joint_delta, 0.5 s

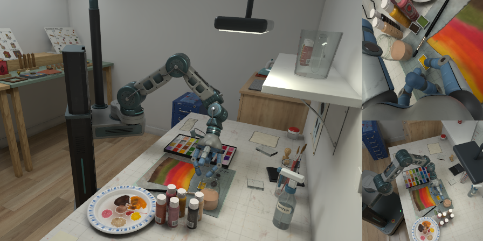R joints 82 -54 45 96 50 34 -113, 315 -537 56, -38 -51 -77, 45 62 -64, 84, tips 0 -126 136, 18 0 158, 0 -23 98, -18 0 157. Torso joints 523. Base. Camera -73 -1317 629, 31 87 -38, 95 -31 6

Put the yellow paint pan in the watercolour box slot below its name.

R506513525493486474505501t500501499i500500500m500500500r500500500 B500500500
